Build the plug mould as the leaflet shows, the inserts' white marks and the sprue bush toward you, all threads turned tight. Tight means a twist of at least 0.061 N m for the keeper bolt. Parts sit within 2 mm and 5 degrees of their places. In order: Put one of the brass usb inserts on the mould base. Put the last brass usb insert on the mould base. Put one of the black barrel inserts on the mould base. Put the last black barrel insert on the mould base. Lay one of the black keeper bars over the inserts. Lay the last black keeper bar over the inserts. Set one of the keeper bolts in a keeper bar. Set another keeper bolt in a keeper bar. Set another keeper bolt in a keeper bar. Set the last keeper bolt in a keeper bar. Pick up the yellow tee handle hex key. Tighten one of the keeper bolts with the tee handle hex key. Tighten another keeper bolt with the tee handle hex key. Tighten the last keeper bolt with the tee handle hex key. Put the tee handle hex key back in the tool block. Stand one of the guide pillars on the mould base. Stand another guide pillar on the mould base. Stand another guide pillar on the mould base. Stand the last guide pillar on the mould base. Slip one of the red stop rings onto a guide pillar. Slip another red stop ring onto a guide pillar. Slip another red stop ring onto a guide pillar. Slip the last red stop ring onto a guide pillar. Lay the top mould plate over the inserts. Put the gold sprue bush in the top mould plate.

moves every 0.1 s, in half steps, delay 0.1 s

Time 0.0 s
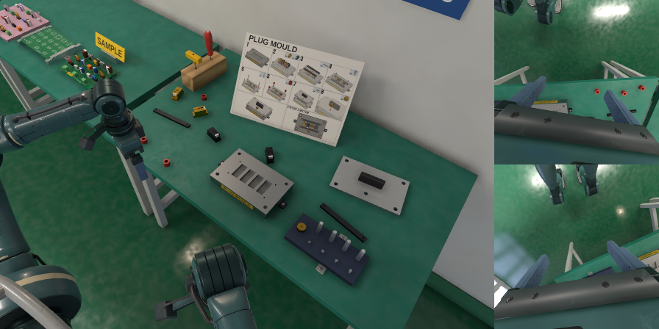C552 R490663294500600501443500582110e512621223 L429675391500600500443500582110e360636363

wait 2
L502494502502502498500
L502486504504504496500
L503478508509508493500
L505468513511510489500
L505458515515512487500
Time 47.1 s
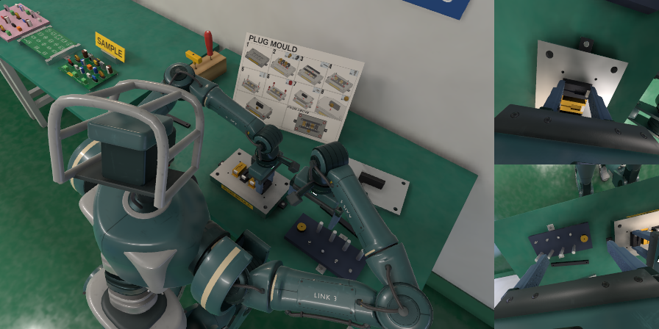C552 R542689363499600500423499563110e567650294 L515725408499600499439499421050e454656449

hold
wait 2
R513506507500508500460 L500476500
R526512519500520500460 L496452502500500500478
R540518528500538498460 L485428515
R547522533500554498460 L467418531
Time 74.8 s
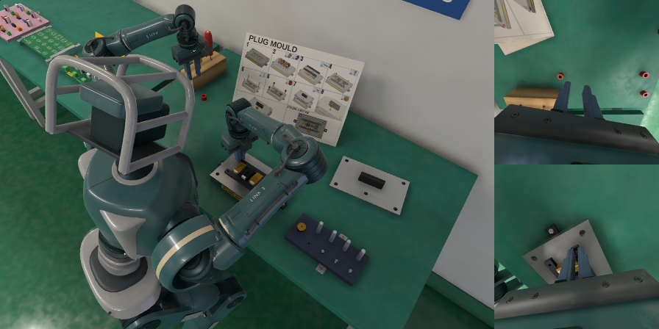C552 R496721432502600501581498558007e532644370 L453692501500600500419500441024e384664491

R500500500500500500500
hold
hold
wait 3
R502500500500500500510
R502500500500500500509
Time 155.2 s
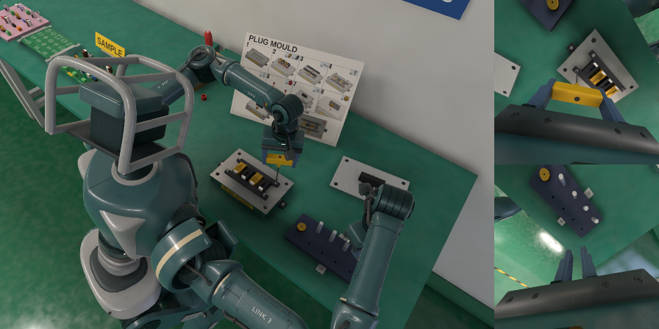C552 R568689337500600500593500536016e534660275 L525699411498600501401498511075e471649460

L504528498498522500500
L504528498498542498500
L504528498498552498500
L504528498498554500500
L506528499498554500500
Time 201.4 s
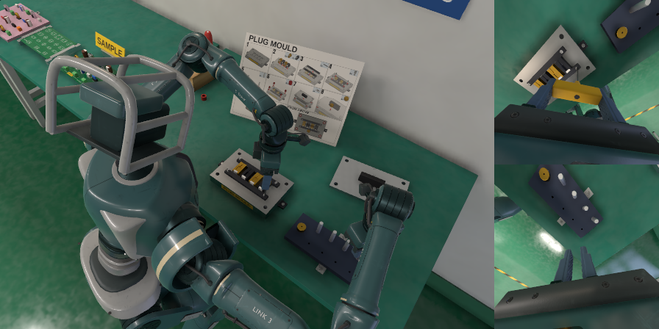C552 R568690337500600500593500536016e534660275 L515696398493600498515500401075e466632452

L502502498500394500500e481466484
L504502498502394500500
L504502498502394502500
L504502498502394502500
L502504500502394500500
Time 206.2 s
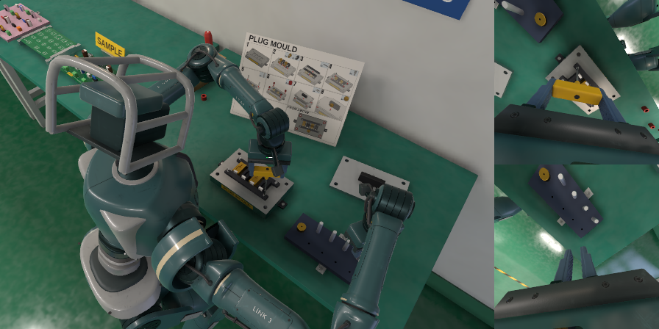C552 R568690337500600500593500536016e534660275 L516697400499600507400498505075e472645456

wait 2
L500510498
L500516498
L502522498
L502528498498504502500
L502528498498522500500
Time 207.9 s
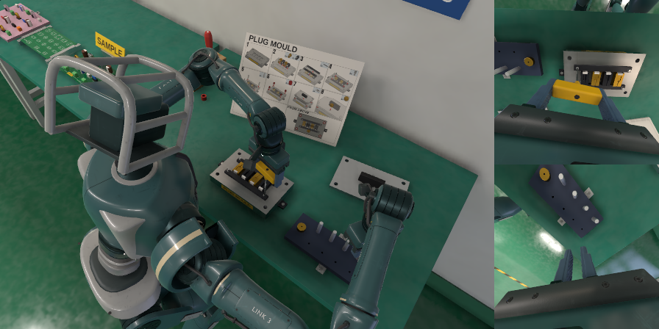C552 R568689337500600500593500536016e534660275 L517698399503600503443499582075e472650458

L502526498498554500500
L502526496498554500500
L502526496498552500500
L502526496498552500500
L502526496498552500500
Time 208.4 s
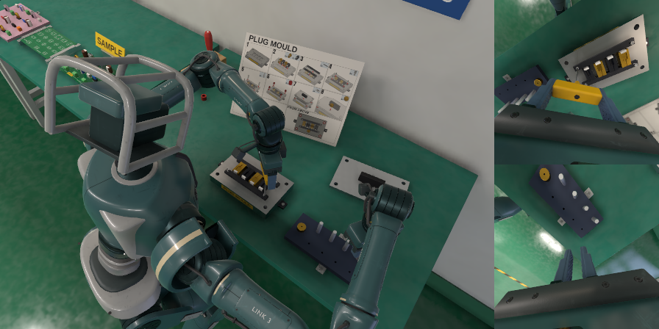C552 R568689337500600500593500536016e534660275 L517698399504600501489500599075e473654459

L502526498498552500500
L502526498498552500500
L502526498498552500500
L502526496498552500500
L500524498498552500500
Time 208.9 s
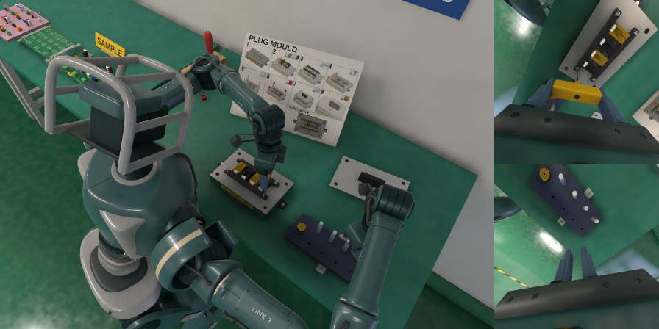C552 R568689337500600500593500536016e534660275 L517698398504600498538501593075e473657460

L500524498498550500500
L500524498498530500500
L502524498500510500500
hold
hold
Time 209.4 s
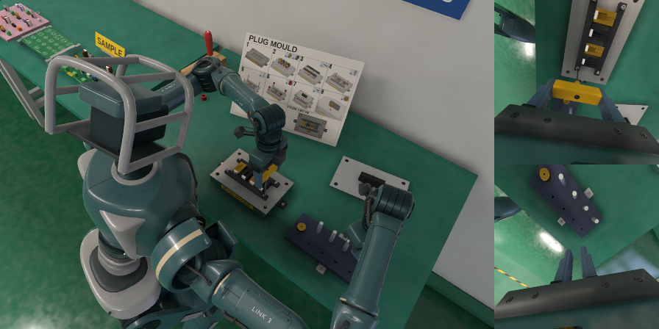C552 R568689337500600500593500536016e534660275 L517698398503600496562501578075e474658460

L502508500
L502494500498492500500e496488502
L502492502498450500500
L502492502500406500500
L500498504500388502500
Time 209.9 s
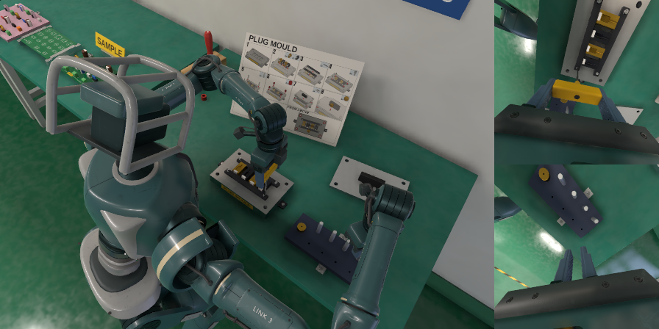C552 R568689337500600500593500536016e534660275 L517697398504600497540501592075e473654460

L500500504500386502500
L500500504500384502500
L498500504500384502500
L498500504500384502500e495472489
L498498504500384502500
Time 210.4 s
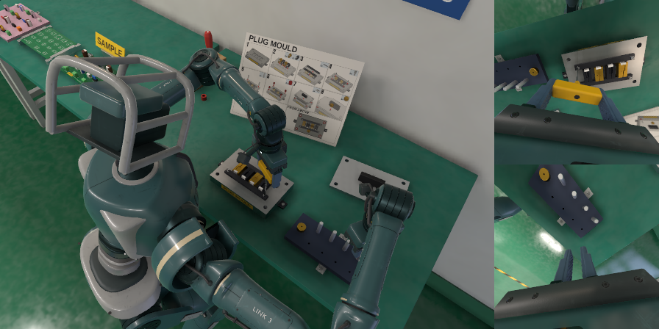C552 R568690337500600500593500536016e534660275 L517697399503600503436500577075e472648458

L496498502500386502500
L496500502500384502500
L496500500502384500500e493470487
L496500500502384500500
L496500498500384500500
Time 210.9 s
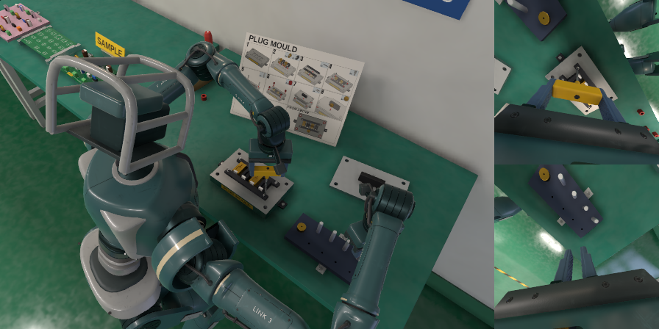C552 R568689337500600500593500536016e534660275 L516696400498600506403499477075e470640454

L496500498500386502500
L496498498500384502500e489472487
L496500496500384500500
L498500496502384500500
L498498498502384502500
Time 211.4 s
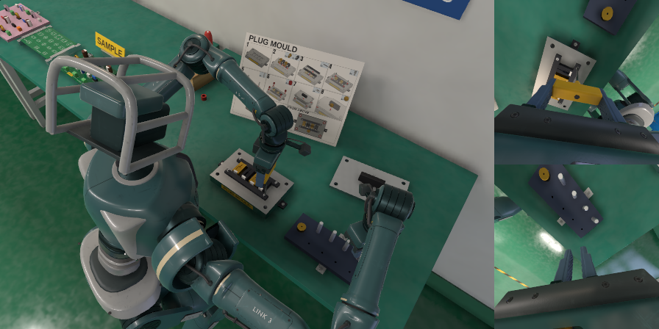C552 R568690337500600500593500536016e534660275 L515696399493600501477500403075e467634452

L500498496500382500500
L502500496500386500500e479464484
L502500496502384502500
L502498496502384502500
L502500498502384500500
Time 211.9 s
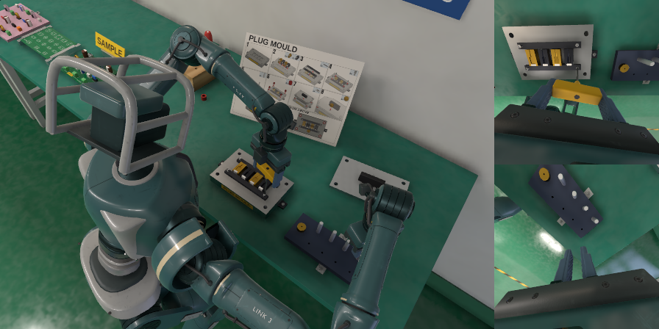C552 R568690337500600500593500536016e534660275 L515696398494600496577502437075e462624447

L502500500502386500500
L504500500500384500500
L504500500500392500500
L502500500502434500500
L500498500502478500500
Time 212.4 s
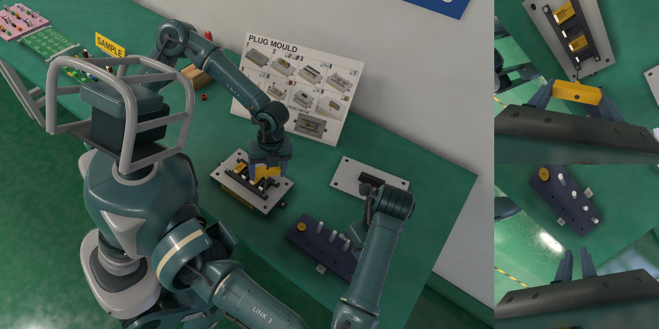C552 R568690337500600500593500536016e534660275 L516695397500600494594502534075e457616439

L500500500500496500500
hold
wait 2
L500502498
L500508498
L500512500
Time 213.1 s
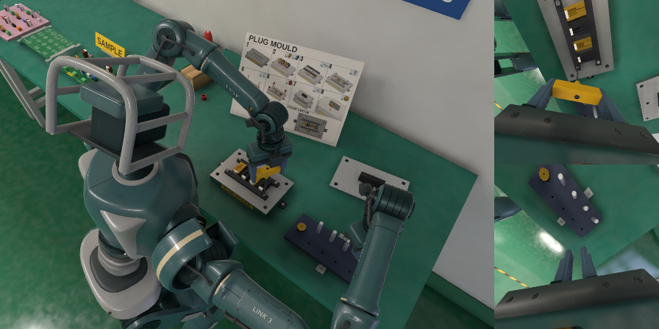C552 R568690337500600500593500536016e534660275 L516696397501600494593501538075e457616438

L500510500
L500512500498500500500
hold
hold
L502504500500500500500
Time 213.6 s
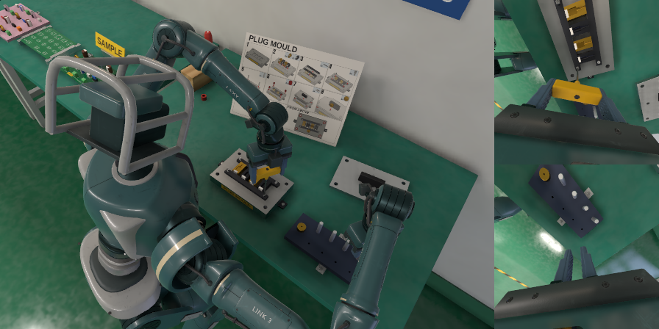C552 R568690337500600500593500536016e534660275 L516696397501600494593501538075e457616439

L502498500
L502502500
L500508500
L500508500
L500506500
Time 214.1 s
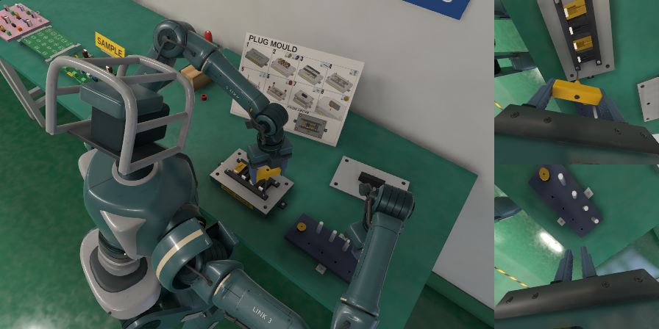C552 R568690337500600500593500536016e534660275 L517697397501600494593502538075e457616439

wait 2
L500510500
L500516500
L500522500
L500526500500504500500
L500526500500522500500
L498526500500542500500
L498526500498552500500
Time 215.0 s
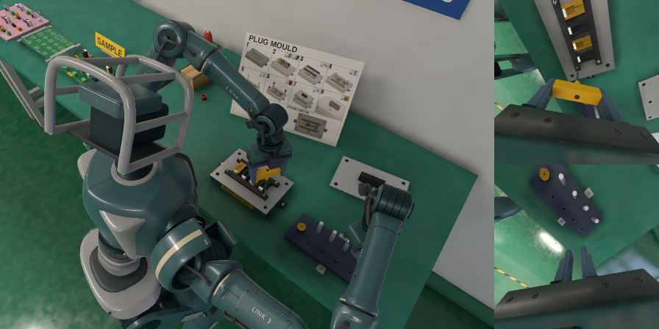C552 R568689337500600500593500536016e534660275 L516697397501600494596501527075e458617440

L498526500498554500500
L498526500500554500500
L498526500500554500500
L500524500498554500500
L500524500498554500500
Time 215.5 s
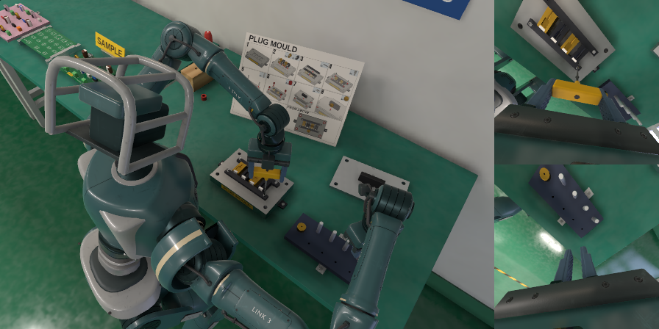C552 R568690337500600500593500536016e534660275 L516697397498600495597501478075e461622445

L500524500498552500500
L500524500498552500500
L500524500498554500500
L500524500498556500500
L500524500498554500500
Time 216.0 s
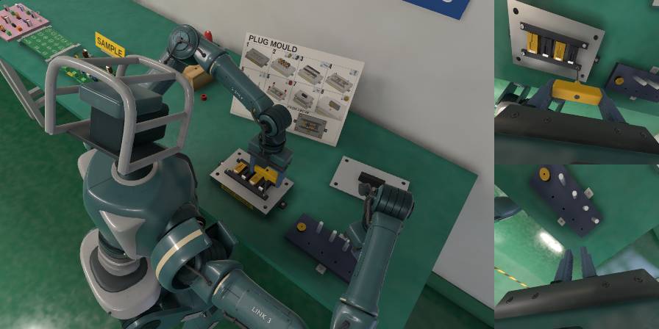C552 R568689337500600500593500536016e534660275 L515697397494600496575502434075e464627448

L500524502498552498500
L500524502498554498500
L500522502498554500500
L502522500498554500500e509516507
L502522500498552500500
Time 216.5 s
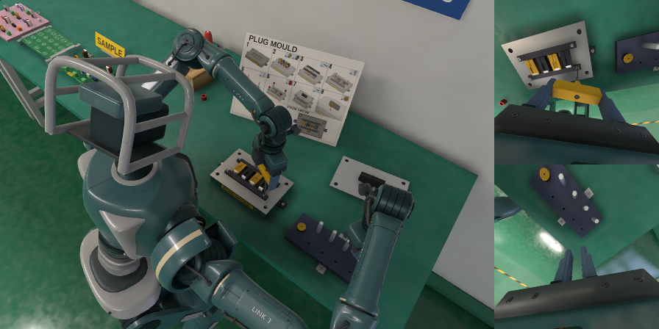C552 R568689337500600500593500536016e534660275 L515697398493600499534501406075e466631450

L502522500498554500500
L502522502496554500500
L502522502496554500500
L502522500498554498500
L502522500498554498500
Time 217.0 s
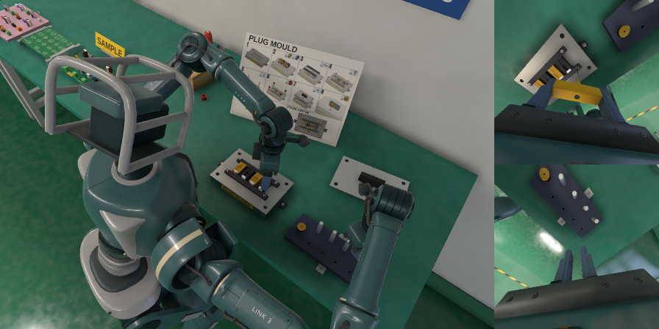C552 R568689337500600500593500536016e534660275 L515697399493600502485500401075e468634452

L502522500498554500500
L502522500498554500500
L502522500498552500500
L504520500498552500500
L504520500498554502500
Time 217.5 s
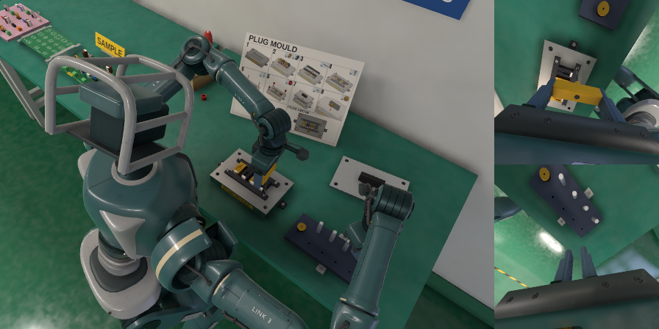C552 R568689337500600500593500536016e534660275 L515698399495600505439500421075e469638453

L504520500498554500500
L502520500498552500500
L504520500498554500500e503514508
L504520500498554500500
L504520500498554500500
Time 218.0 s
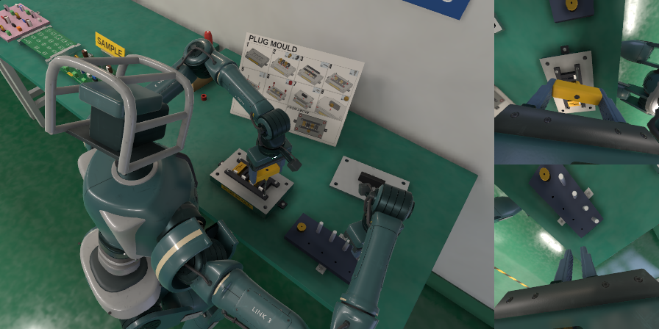C552 R568689337500600500593500536016e534660275 L515698399497600506408499460075e470641454

L504520500498552500500
L504520500500552498500
L504520498500554498500
L506520501500554500500
L506518501498554500500
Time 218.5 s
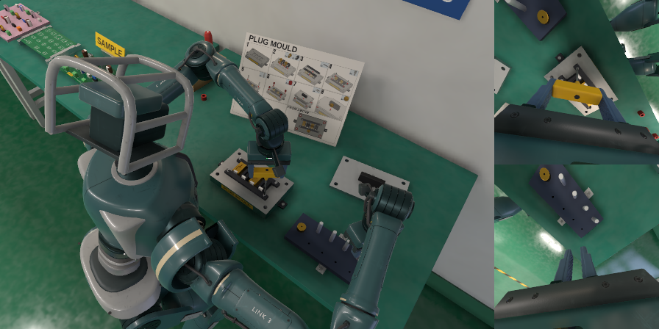C552 R568689337500600500593500536016e534660275 L516698400499600506400499508075e471644456

L504518498498552498500
L504518498500552498500
L506518499498554498500
L506518499498554498500
L506518499498554498500
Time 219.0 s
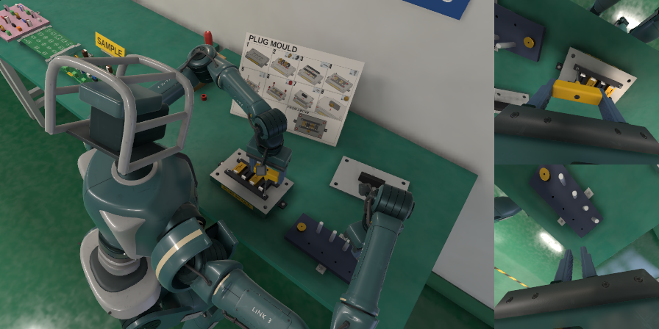C552 R568689337500600500593500536016e534660275 L516698400502600505417499555075e472647457

L506518497498554498500
L506518497498552498500
L506518497498552496500e499512508
L504518496498554496500
L506518497498552496500
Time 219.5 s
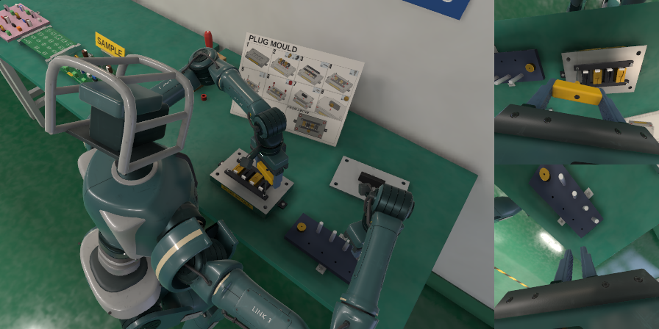C552 R568689337500600500593500536016e534660275 L517698399503600503453499588075e472649458

L506518497498552498500
L506516497496552498500
L504516496496554498500
L505516494498554496500
L505516494498554496500
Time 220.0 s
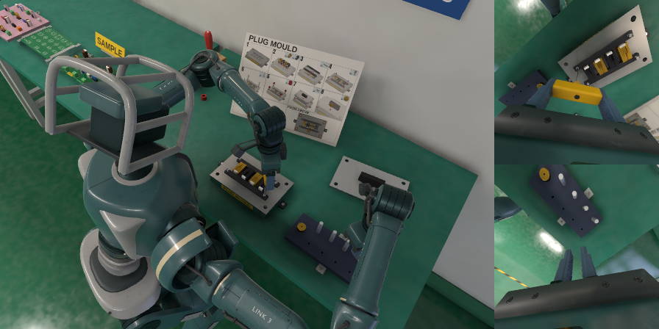C552 R568689337500600500593500536016e534660275 L517698399504600500501500600075e473653459

L505516494498550498500
L502516496496530498500
hold
L502516498498502500500
hold
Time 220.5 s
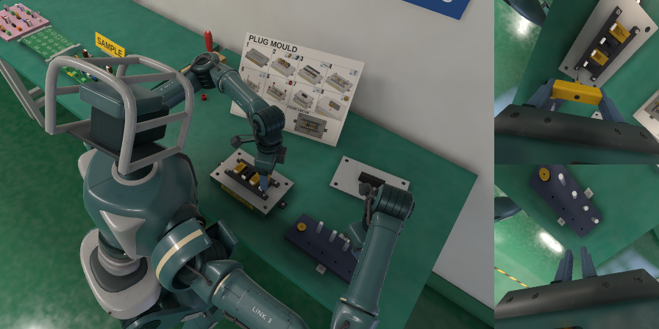C552 R568689337500600500593500536016e534660275 L517698398505600498529500596075e473654460

hold
L502504498
L502492498498494500500
L502490500498456500500
L502492502498414500500
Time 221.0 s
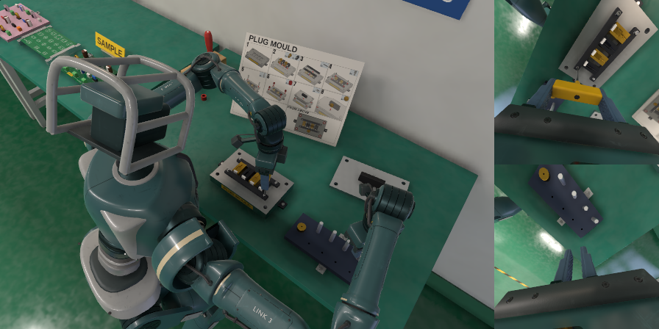C552 R568690337500600500593500536016e534660275 L517697398504600499515501599075e473653459

L499498506500394500500e492472495
L500500504500390500500
L498500504500392502500
L496500504498394502500
L496500504500392500500
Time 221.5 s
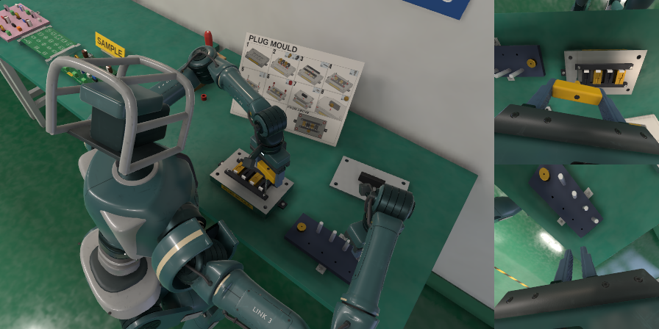C552 R568690337500600500593500536016e534660275 L517697399503600504424500565075e471647457

L496498504500390502500e493470489
L496498502500390502500
L496500502500392500500
L496502500500392500500
L496500498500392500500
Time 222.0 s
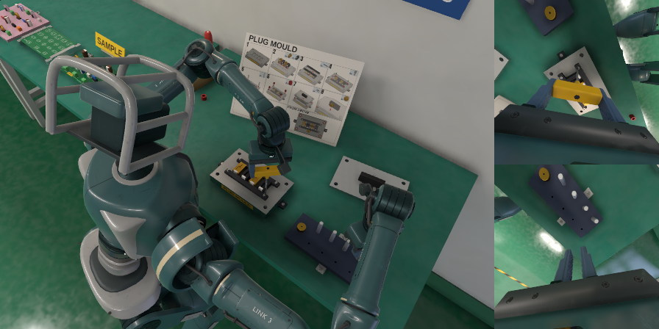C552 R568690337500600500593500536016e534660275 L516696400497600505406499467075e470640454

L496498498500392502500e489472489
L496498498500392502500
L496500498500392500500
L496500496500392500500
L498500496500392500500
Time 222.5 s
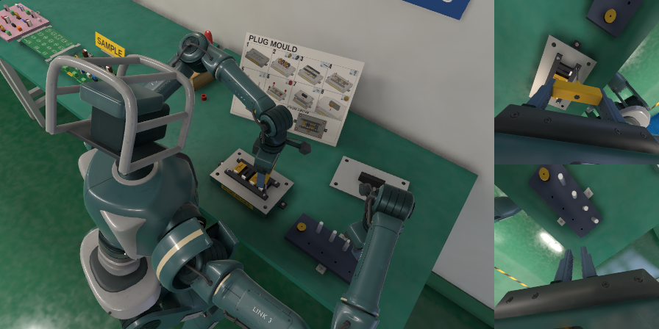C552 R568690337500600500593500536016e534660275 L515696399493600501480500402075e467633452

L500500496500390502500
L500500496500390502500e483468484
L500498496502392500500
L500498496502394500500
L502500496500392500500
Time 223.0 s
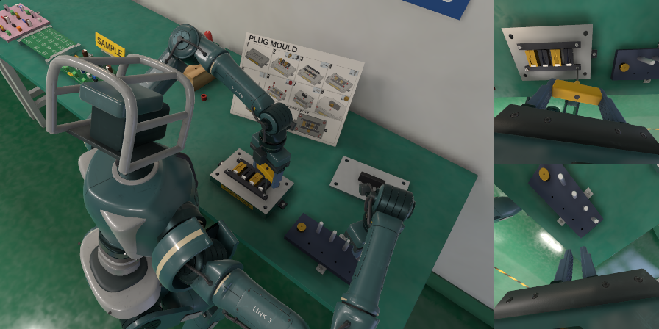C552 R568690337500600500593500536016e534660275 L515696398495600496575501434075e462624447

L504500498500392502500
L504500498500392502500
L504500498500392500500
L504500500502400500500e476464458
L502498502502440500500
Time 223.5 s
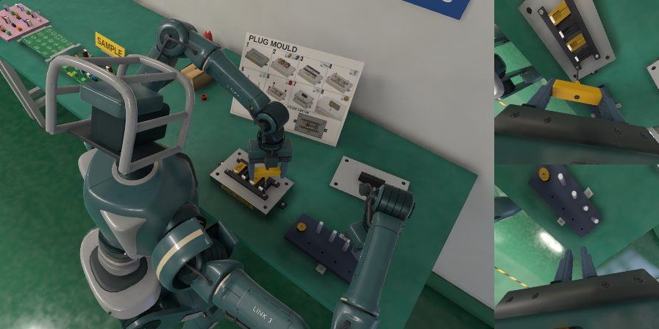C552 R568690337500600500593500536016e534660275 L516696397500600494596501529075e457615438

L502498500500478500500
hold
L500500500
hold
L500500500
L500502500
L500508500
